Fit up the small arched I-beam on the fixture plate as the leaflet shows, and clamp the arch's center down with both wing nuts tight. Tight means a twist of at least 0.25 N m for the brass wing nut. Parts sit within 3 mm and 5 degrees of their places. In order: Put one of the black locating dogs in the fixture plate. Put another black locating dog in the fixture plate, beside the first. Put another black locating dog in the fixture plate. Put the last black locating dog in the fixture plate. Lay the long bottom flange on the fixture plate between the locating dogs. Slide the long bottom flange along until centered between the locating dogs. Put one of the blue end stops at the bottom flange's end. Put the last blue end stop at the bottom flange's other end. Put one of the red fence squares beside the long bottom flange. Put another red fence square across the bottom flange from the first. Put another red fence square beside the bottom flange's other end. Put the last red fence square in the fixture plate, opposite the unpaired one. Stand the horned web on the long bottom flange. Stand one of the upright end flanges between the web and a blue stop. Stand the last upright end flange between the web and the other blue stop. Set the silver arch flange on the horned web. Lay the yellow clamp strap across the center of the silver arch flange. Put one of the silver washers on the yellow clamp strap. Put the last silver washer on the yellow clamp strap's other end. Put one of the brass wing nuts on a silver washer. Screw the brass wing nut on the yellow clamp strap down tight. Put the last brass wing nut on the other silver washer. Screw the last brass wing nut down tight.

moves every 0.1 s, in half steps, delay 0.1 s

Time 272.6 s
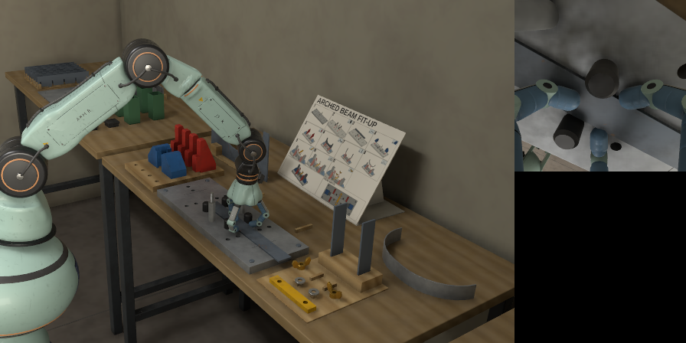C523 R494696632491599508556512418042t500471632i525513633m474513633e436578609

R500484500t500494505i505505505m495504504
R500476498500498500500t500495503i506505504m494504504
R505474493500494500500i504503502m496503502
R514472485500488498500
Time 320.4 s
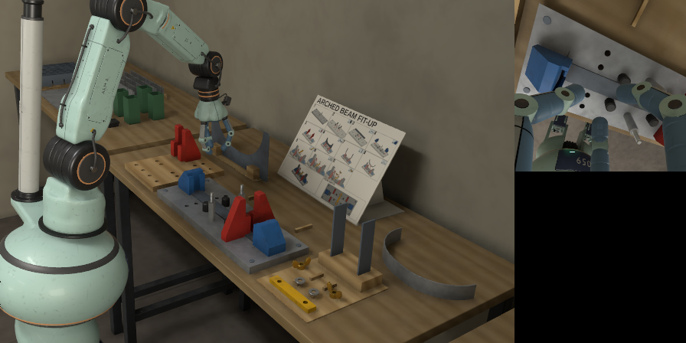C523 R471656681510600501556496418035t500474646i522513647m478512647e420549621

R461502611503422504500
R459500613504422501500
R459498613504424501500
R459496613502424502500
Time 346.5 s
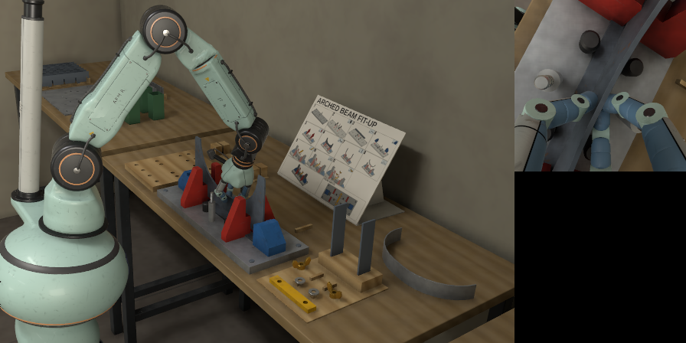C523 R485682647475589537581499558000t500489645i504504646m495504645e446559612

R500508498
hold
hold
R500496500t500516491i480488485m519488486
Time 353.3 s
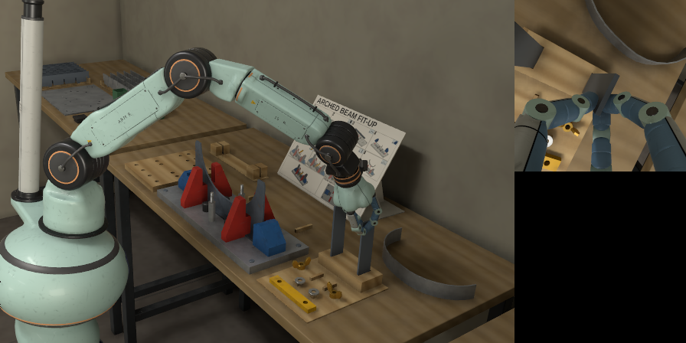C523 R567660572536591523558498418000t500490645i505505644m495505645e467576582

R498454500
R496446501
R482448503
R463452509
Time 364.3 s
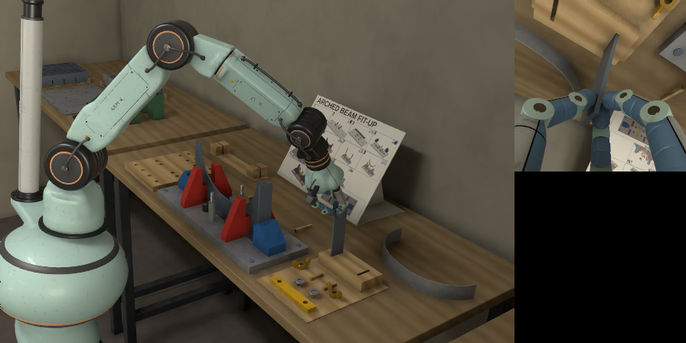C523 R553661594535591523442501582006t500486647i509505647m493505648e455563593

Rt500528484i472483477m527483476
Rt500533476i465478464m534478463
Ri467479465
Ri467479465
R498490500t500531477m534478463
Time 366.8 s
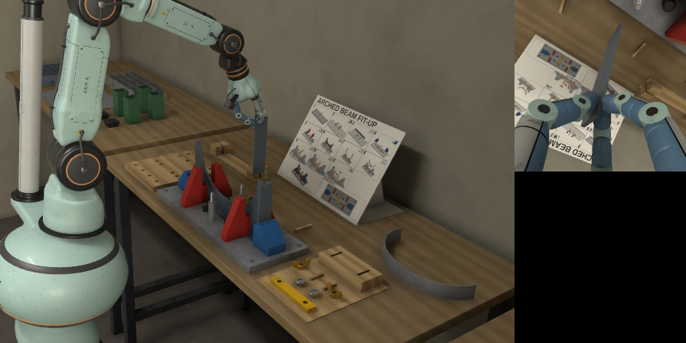C523 R501627661534592521443503582000t500491646i505505645m495505646e410543605

R419486592500498502500
R419488590
R416490588501498504500
R413492583
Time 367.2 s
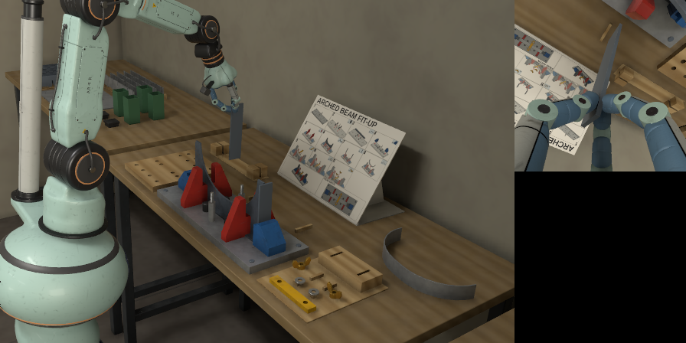C523 R483625681533592520442503582000t500491646i505505645m495505646e408543604

R413498571
R419508549501500504500
R431518521499500506500
R446532492496500509500
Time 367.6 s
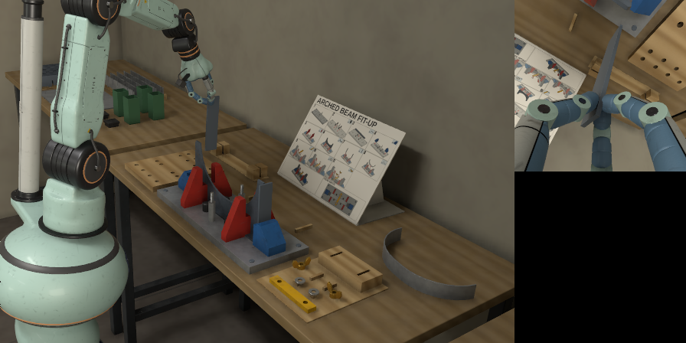C523 R465625694532593520443502582000t500491646i505505645m495505646e408543607

R464542468492500512500
R481542465492500512500
R492536477492500512500
R498524490494500509500
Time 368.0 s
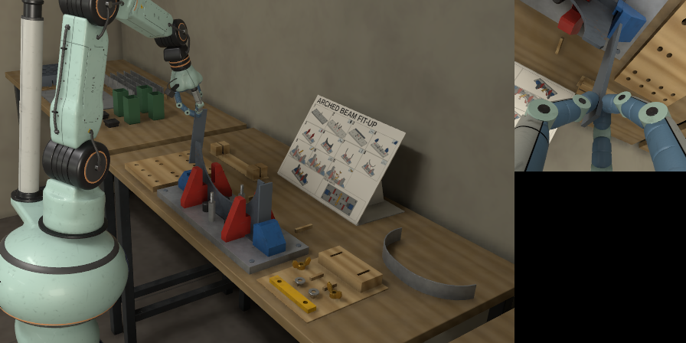C523 R458634688525596515443502582000t500491646i505505645m495505646e407543606

hold
hold
R500498498498500500500
R500498498
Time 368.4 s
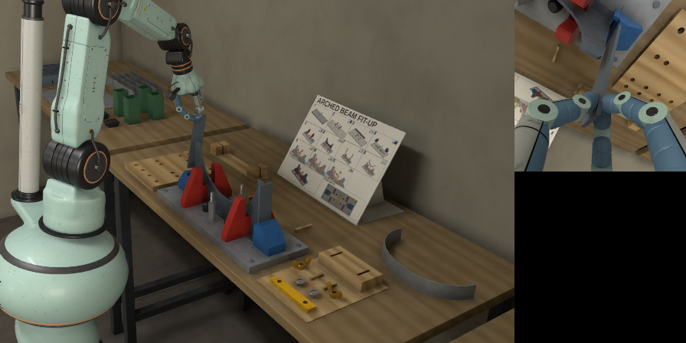C523 R458636687522597513443502582000t500491646i505505645m495505646e408543607

hold
R502500500500502500500
R504506497500504498500
R505512495500504498500
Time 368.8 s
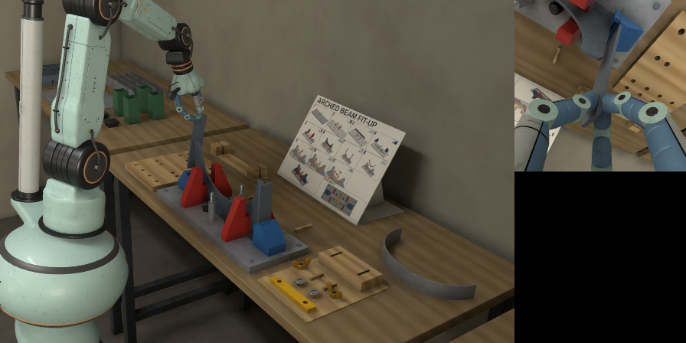C523 R458637687522597512443503582000t500491646i505505645m495505646e408543608

R503512495
R502514498
R500516500
R500514500
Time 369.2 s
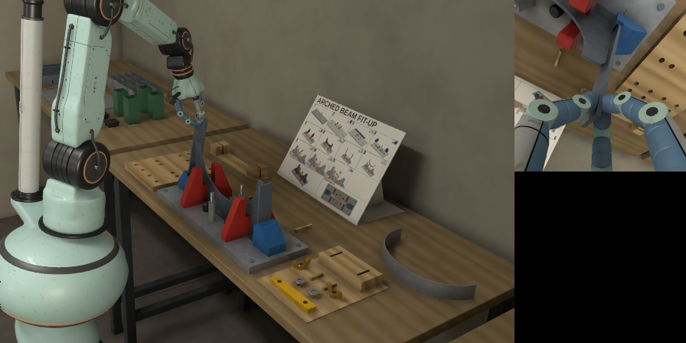C523 R459640687523597512444503583000t500491646i505505645m495505646e409544609

R500506500
R504502501
R509500504
R509500506
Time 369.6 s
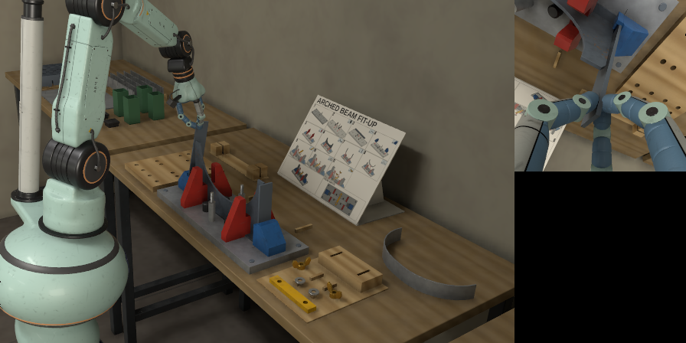C523 R460642687523597512444503583000t500491646i505505645m495505646e409544610

R505502503
R498504498502500498500
R491508494505500495500
R490508492505500495500
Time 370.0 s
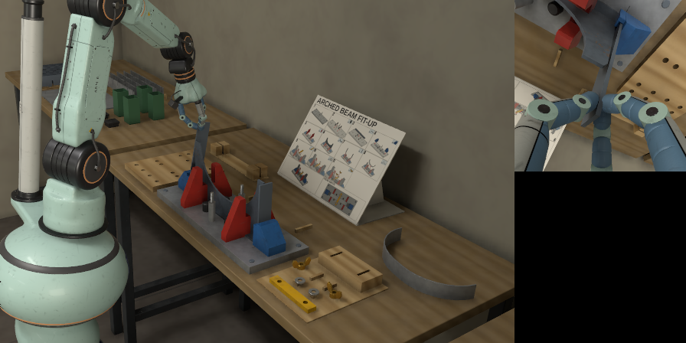C523 R460643687524596513445503583000t500491646i505505645m495505646e410544611

R495504495
hold
hold
hold
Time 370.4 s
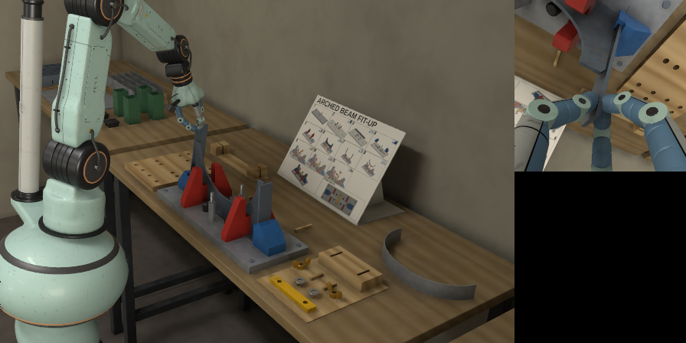C523 R459644686526596514445502583000t500491646i505505645m495505646e409544609

R495504495503500495500
R488512492505500493500
R483516487506500491500
R483518485508500488500
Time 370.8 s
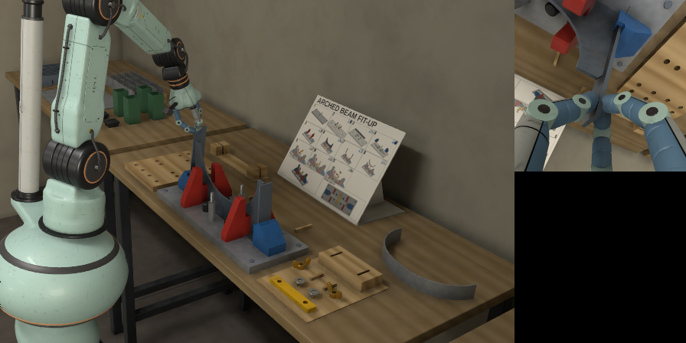C523 R458646685529594516445503583000t500491646i505505645m495505646e408543608

R483524487508500490500
R488526490507500493500
R493526493505500495500
R495526495504500497500
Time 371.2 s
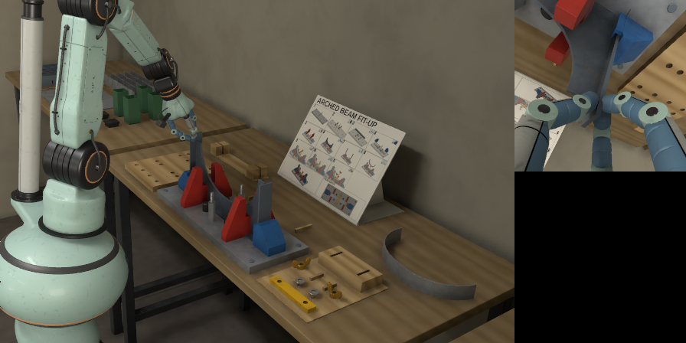C523 R456651683536591522445502583000t500491646i505505645m495505646e407543605

R499524496502500500500
R499520496
R500510498
R500504498
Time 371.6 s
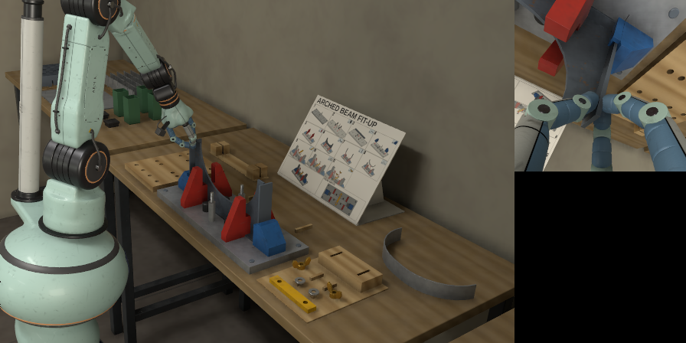C523 R455656683536590523445501584000t500491646i505505645m495505646e408543607

hold
R502502500500500502500i467479466
hold
R502504500500500500500
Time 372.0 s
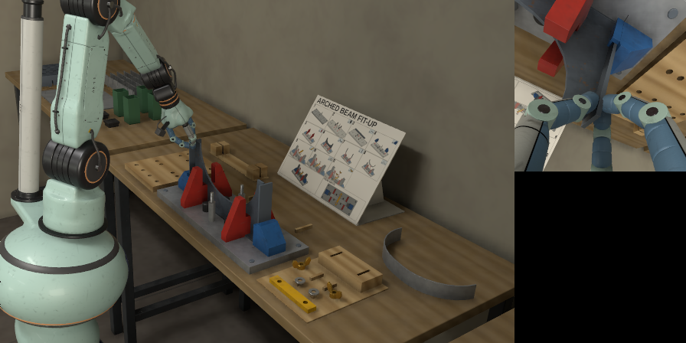C523 R455656682536590523445500583000t500491646i505505645m495505646e408543607

hold
Rt500530478
Rt500524484i473483476m528482474
R500502500t500509496i490493494m511493494
R500498498t500499500i501500500m499500500
R497494496t500497500i502501500m498501500
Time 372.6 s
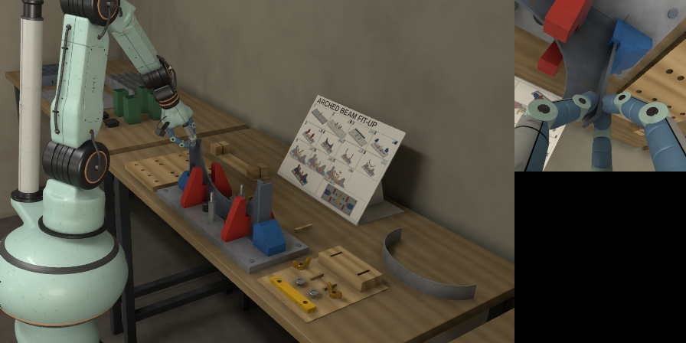C523 R455656682536590523445500583000t500491646i505505645m495505646e407543606

R495488495t500496499i504502499m496502499
R490474492t500487499i511505500m487506499
R486464490t500488500i512505501m485506500
R486466492t500493500m488504500
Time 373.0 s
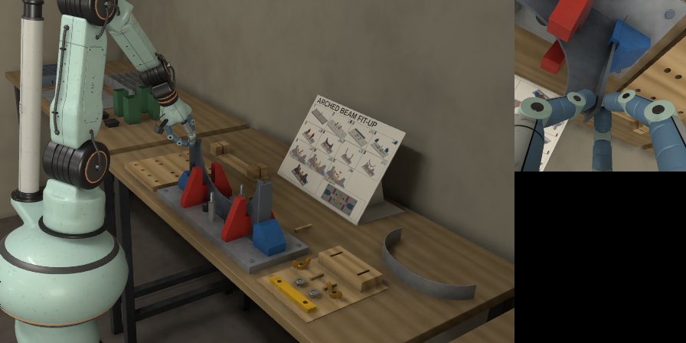C523 R454653681536590523445500584012t500484646i510508645m490509646e406543603

R491478494t500499501m495501501
R497488496m500499501
R500496500i501500500
hold
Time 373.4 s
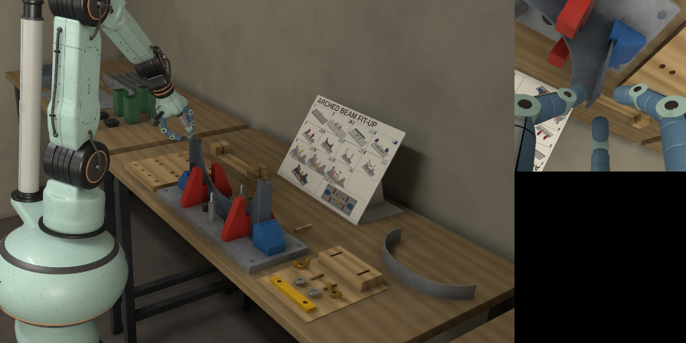C523 R452647680536590523445500583031t500477647i520512646m479512647e404542598

hold
hold
Rt500492503i507504503m493504503
Rt500473505i524513505m476514505
Rt500454503i540523503m460523503
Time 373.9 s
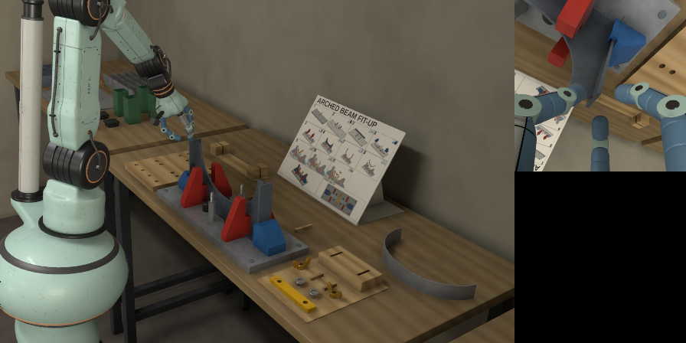C523 R452647680536591523445500583039t500472649i524514648m477513649e404542598

Rt500453498i542524498m457525497
Rt500470495i530517495m470517494
Rt500483495i515509495
hold
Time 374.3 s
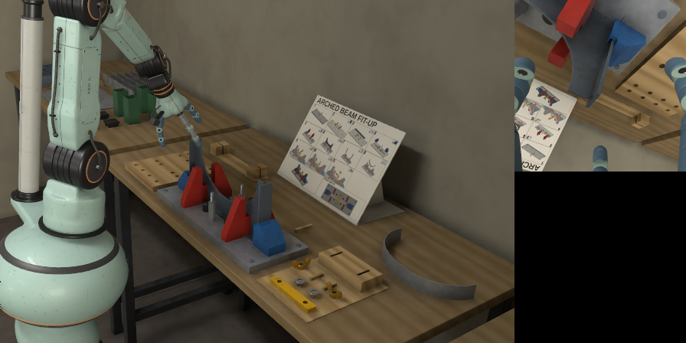C523 R452647680536591523445500583140t500422648i568539648m432539648e404542598

hold
Rt500500499
Rt500501500
B499499500
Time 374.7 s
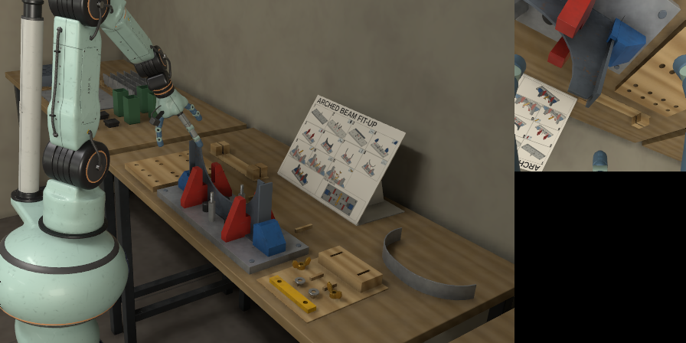C523 R452647680536591523445500583142t500417646i571541647m429541647e404542598

B499496500
B500493500
B500491500
B499488500
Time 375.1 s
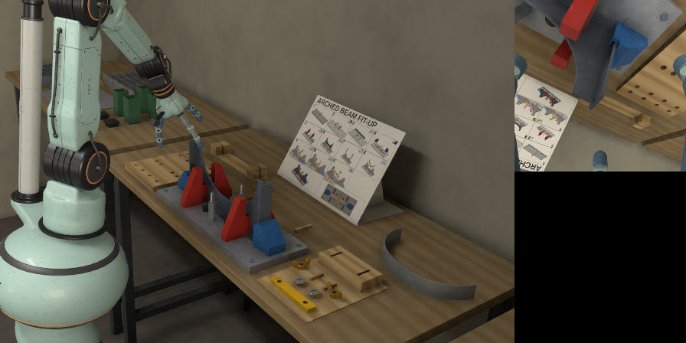C523 R453647678536590523445500583142t500418647i571541647m429541647e405542597

B498486500
B498483500
B499481500
B499478500
